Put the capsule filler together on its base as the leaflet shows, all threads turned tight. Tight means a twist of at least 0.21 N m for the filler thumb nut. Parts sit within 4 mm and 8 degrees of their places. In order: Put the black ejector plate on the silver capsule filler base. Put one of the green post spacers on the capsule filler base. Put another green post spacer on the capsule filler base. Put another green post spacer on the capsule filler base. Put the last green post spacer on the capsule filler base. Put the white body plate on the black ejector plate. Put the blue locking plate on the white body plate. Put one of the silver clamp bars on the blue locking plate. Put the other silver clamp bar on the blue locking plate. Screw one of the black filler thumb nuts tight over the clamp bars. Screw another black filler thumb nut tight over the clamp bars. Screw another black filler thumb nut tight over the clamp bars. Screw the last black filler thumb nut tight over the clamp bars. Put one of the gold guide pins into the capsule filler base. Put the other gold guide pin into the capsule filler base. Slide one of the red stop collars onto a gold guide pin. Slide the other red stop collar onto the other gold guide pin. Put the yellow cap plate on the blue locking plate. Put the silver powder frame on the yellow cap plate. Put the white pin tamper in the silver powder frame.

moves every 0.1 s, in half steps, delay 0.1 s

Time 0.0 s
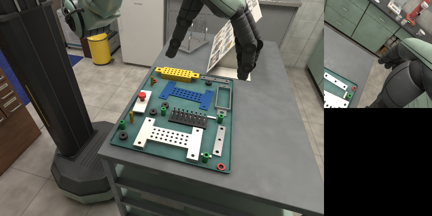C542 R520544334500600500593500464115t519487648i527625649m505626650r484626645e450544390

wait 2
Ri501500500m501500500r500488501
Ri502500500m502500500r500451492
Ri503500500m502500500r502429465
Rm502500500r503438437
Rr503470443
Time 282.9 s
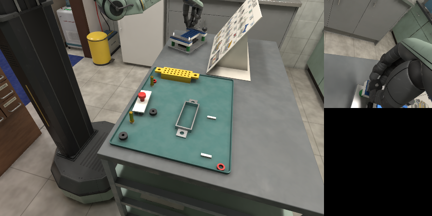C542 R543599537499600500580500560016t515537648i531570649m508573650r487550568e450559472

R501500496498560500500t509523493
R501500496498558500500t512526491i498489496m499485493
R501500496498558500500t513529490i497488495m500484493
R501500496500560502500t514531489i496487495m500483492
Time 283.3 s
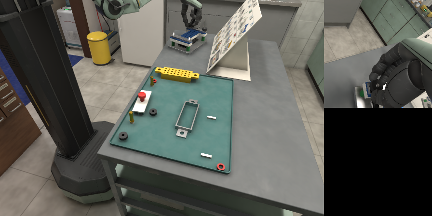C542 R543599537500600501598500520015t512537647i532569649m508573650r487552567e447560475

R501500496500562502500
R501500494498562501500t516531489m498482492
R499500494498562501500
R499500494498562501500t518531488
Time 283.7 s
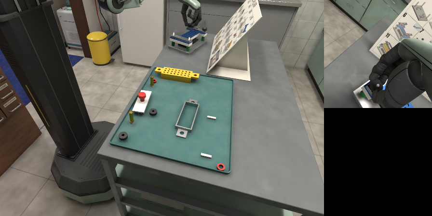C542 R544599537500600501597500475014t511538647i531568649m508574650r487552567e449556483

R499500494500560502500
R498500493500546502500t520532488
R496500491498524501500
Rt524532488m500481491
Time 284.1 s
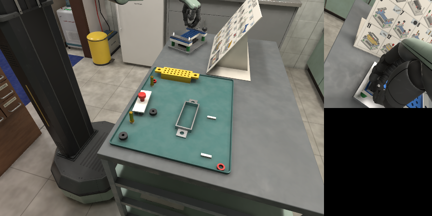C542 R544599538501600501582500443014t509538647i531567649m507574650r487552567e453549491

hold
R499498498500500500500t525533487m499480491
hold
Rt522533486i497484493m498483491
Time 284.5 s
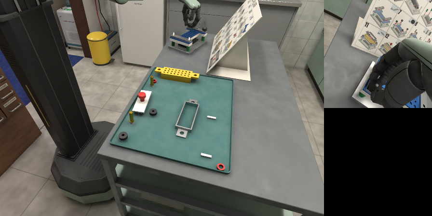C542 R544599537501600500582499443016t513537648i531571650m508573649r487552567e453549491

Rm500485493
Ri496481492m500490495
hold
R502502500500500500500
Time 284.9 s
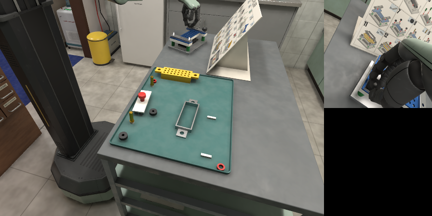C542 R543599536501600500582499443014t517537648i532572650m507568648r487552567e453549491

hold
hold
Ri496479492m501493497
R502500500500500500500
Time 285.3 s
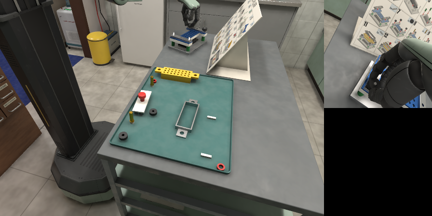C542 R543599536501600500582499443014t518537648i532573650m506566647r487552567e453550491

hold
hold
Rt515532487i494478491
hold
R505500505t509519494i497487495m500496498
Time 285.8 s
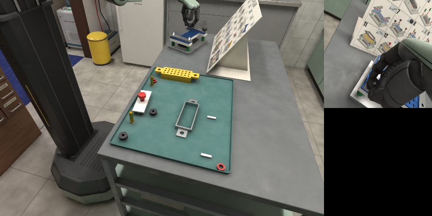C542 R543599536502600499582498443014t520537648i532573650m508567647r487552567e452550490

R506498508501502502500t501502500i501498500m500499500
R507498512t501500500i501500500m500501500
R507498512t501500500i501501500m500501500
R506498510502500500500t502501500i500502500m500502500
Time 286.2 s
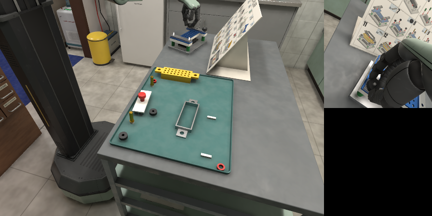C542 R543599536501600500582499442017t518535648i532574651m507567648r487552567e453549491

Rt502500499
Rt503497499i500505500m500506500
Rt503494499i500508499m501514501r500498505
Rt503494501i499507500m501517502r500499506
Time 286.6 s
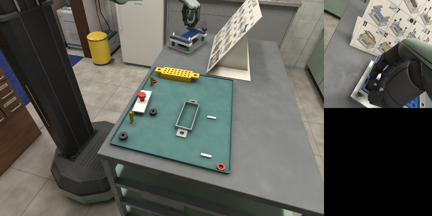C542 R543599536501600500581499442021t518533648i532576650m507569648r487552567e453549491

Rt501496501m501513502r500499506
Rt499500501i499501500m500503501r500499507
Rt499503500
Ri499499500m500497500r500498505
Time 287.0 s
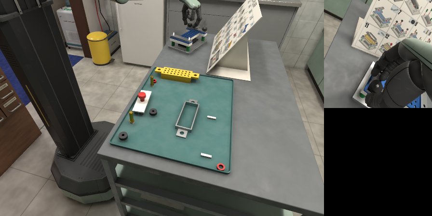C542 R544599537501600500582499442038t520527649i532583650m508586650r487550575e454548492

hold
R500500502
hold
hold
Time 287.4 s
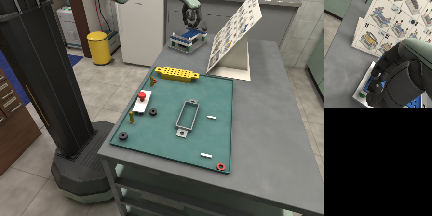C542 R544599537501600500582500442033t520530648i531582650m508583650r487548579e454548492

hold
R500500498500488500500
R500500498500474500500
R499502496500470500500
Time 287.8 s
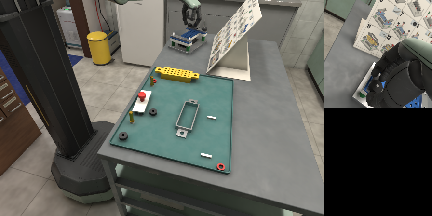C542 R544599537501600500585500448033t520530648i531582650m508583650r487548579e453549491

R497500495500470500500
R499500498500470500500
R500502498500466500500
R499502498500452502500
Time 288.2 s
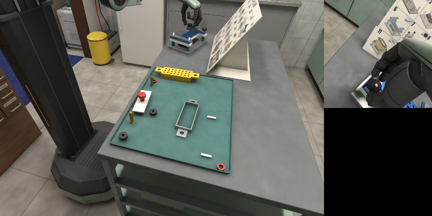C542 R544599537500600500595500470033t520530648i531582650m508583650r487548579e450554486

R499500498500438500500
R500500498502446500500
R500500498502472500500
hold
